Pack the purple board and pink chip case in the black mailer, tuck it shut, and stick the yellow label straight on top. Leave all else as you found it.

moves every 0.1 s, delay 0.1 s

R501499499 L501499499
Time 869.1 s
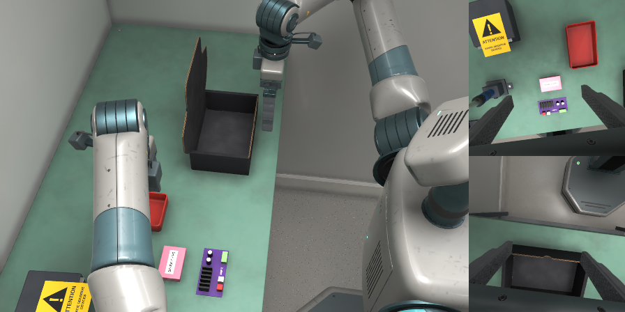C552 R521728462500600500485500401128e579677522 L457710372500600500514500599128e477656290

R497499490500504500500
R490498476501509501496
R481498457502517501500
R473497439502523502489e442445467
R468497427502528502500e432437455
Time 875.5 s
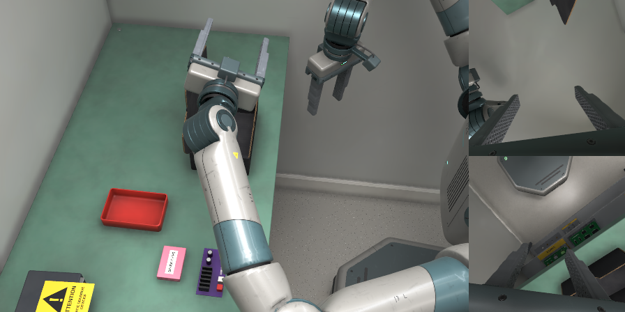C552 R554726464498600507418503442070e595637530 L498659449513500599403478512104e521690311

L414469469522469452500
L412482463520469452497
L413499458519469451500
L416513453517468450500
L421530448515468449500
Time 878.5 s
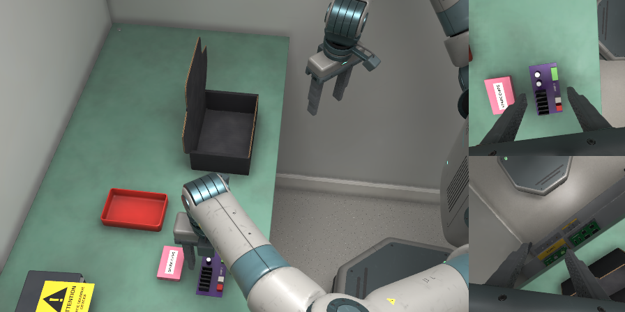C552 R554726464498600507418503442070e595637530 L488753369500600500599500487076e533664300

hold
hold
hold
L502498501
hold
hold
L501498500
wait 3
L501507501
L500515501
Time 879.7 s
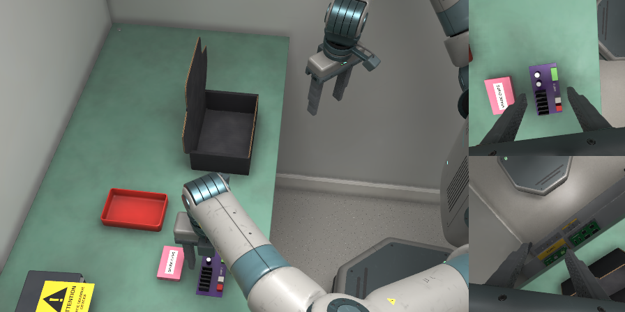C552 R554726464498600507418503442070e595637530 L488752369500600500599500487076e533665300

L500521501499500500500
L501520501e492516502
L501515501e494515500
Le495515498
L501504500
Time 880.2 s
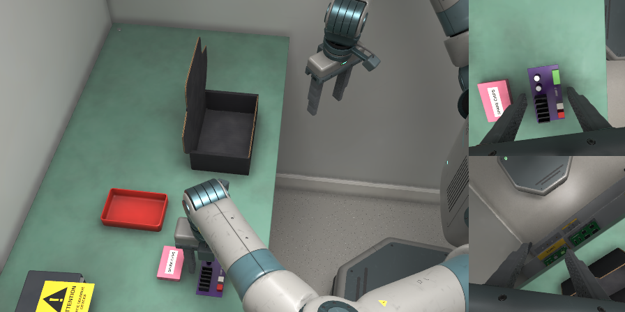C552 R554727464498600507418503442070e595637530 L487760369500600500599500487076e531670300

L501501500500500501477
hold
hold
L501501500500500500495
hold
hold
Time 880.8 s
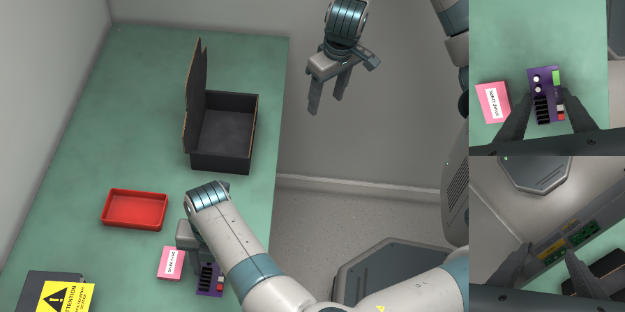C552 R554726464498600507418503442070e595637530 L487760369500600500599500487055e531671299

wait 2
L501486502500493500500
L501471507500484500500
L502459526500473501500e499475522
L504457546500466500500e493469541
L505462565500462500500e489468557
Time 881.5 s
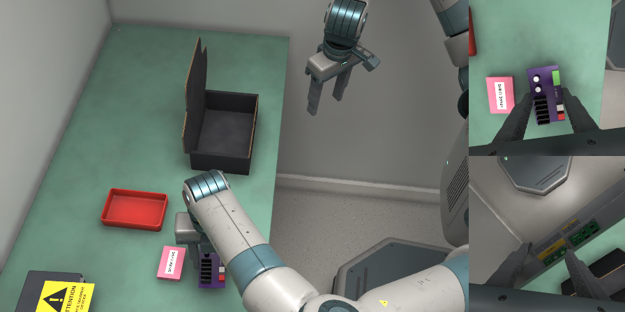C552 R554726463498600507418503442070e595637530 L487752373500600500600500506055e531667301

L505468575500461500500e487471567
L505472579500461500500e489474572
L506475581500461501500e492477575
L506478581501460501500e494481577
L507483583501460501500e497485579
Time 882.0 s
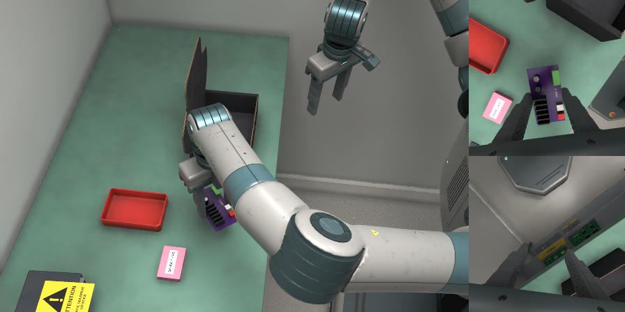C552 R554727464498600507418503442070e595637530 L489740405500600499580501560055e527654332

L506490583501460500500e499491581
L506496584501461500500e501498583
L506501584501461501500e504503584
L506503582500462501500e507508583
L506502573501466501500e508511575
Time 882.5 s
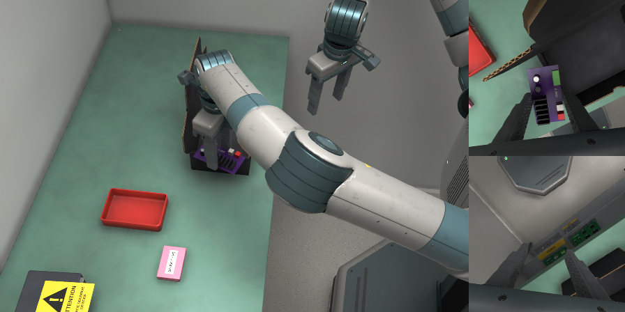C552 R554727464498600507418503442070e595637530 L491738435501600499543501590055e527651357

L505502561501471501500e509513563
L504501540501481501500
hold
hold
hold
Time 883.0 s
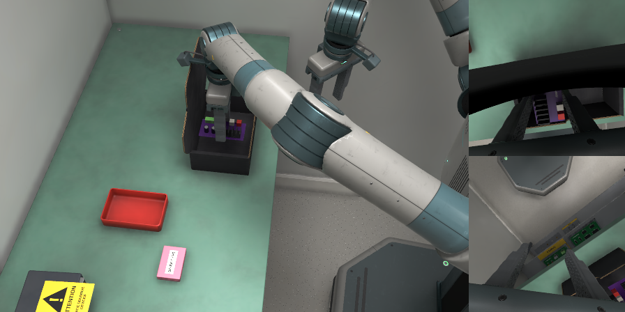C552 R554727464498600507418503442070e595637530 L492739454500600499514501599055e531654380

hold
hold
hold
hold
L501499498
L501499497
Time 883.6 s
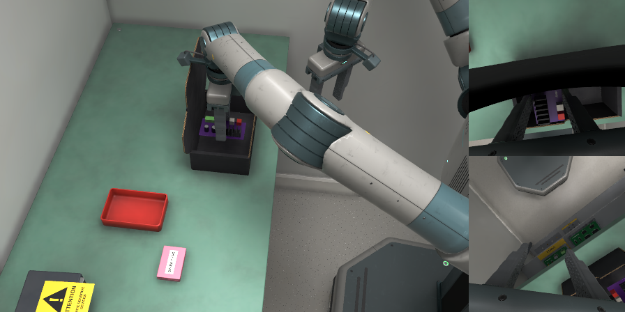C552 R554727464498600507418503442070e595637530 L492739455500600500513500599055e531654380

hold
hold
hold
hold
L501507499500499500500
L501517499e491516499
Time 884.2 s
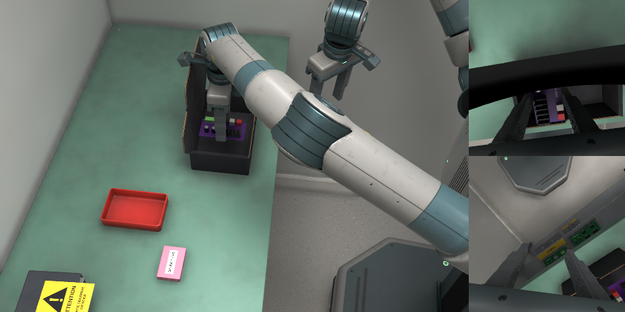C552 R554727464498600507418503442070e595637530 L492739454500600500513500599055e531654380

L501531499e486525497
L500541499e485529498
L501544498e487528500
L501540499501500500500e490524502
L501530499e493518502
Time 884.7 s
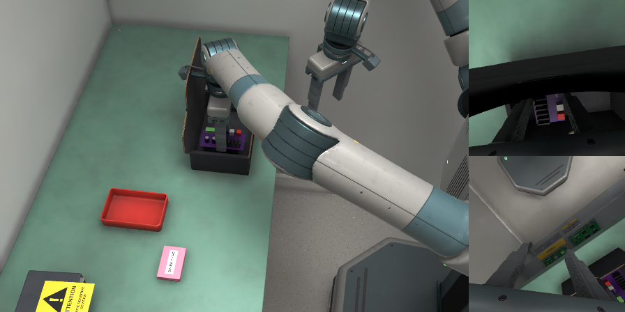C552 R554727464498600507418503442070e595637530 L492752454500600499512501599055e526663379

L501520499
L501511498
hold
hold
hold
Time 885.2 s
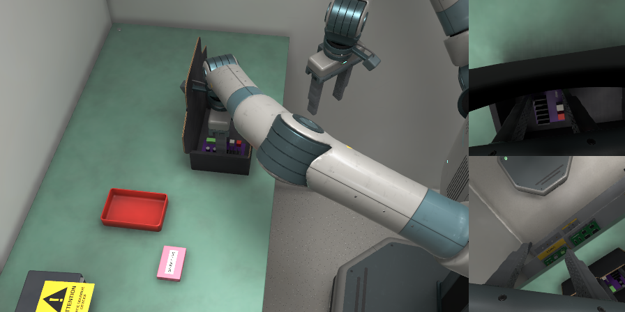C552 R554727464498600507418503442070e595637530 L492759454500600500513500599055e525666379

L501499499500500500512
hold
hold
hold
L501497499
L501488499
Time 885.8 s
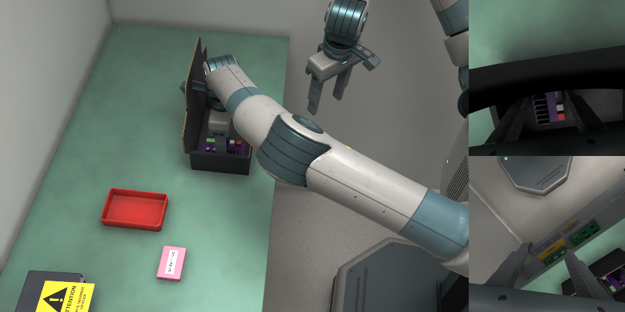C552 R554727464498600507418503442070e595637530 L492759454500600500512500599067e525666379

L500474499
L500453499e508481499
L500437496500501500500e511474496
L499434482500509500500e509471483
L497443464500518500500e503475466
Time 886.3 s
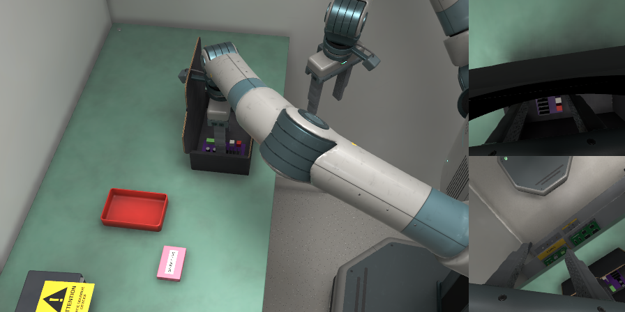C552 R554727464498600507418503442070e595637530 L492748454500600500513500599067e527660378

L494463443500529500500e496484446
L492481429500536500500e492492433
L490494420500541500500e490501425
L489499418500543499500e491507424
L485503418499543499500e493514427
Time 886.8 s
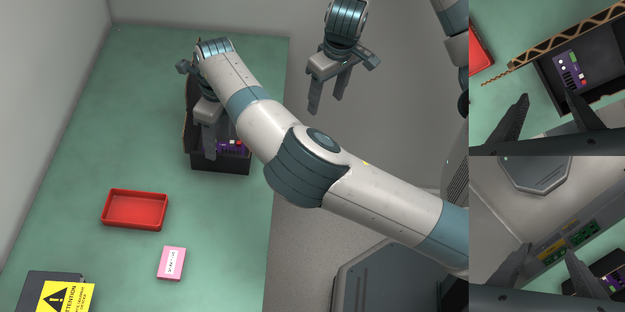C552 R554727464498600507418503442070e595637530 L489733431500600500552500585067e526653351

L480506419499544500500e494519432
L473509422499544500500e496523439
L467511424499544500503e497526445
L464512425499544500500e498528451
L463514426499544500500e499529455
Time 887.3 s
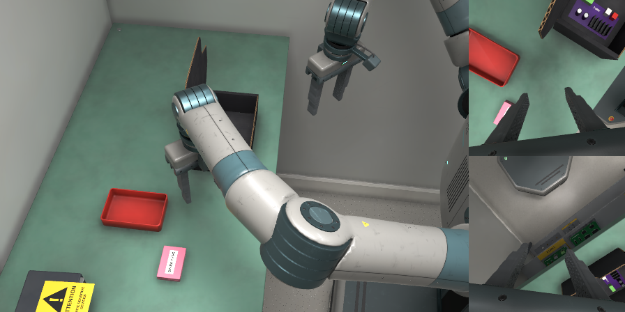C552 R554727464498600507418503442070e595637530 L479736400500600500591500541070e524661326

L463519428500542500500e499530460
L466526434500539500500e498531467
L476535452499528500500e497529478
L486539472499517501500e496526487
L495531488499508501500
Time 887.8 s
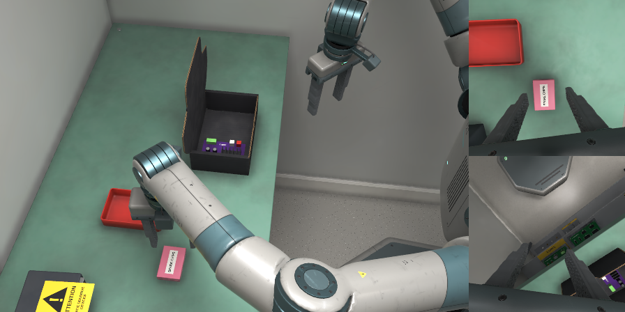C552 R554726463498600507418503442070e595637530 L466745376501600501600499494070e524671314

hold
hold
L501501500
hold
hold
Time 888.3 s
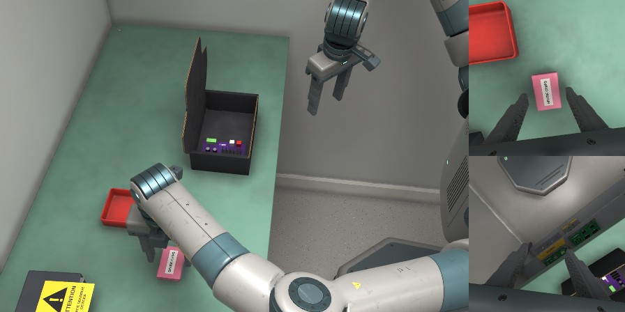C552 R554726464498600507418503442070e595637530 L465753373500600500599500487070e524675312

hold
hold
L502498501
L502498502
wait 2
L501499501
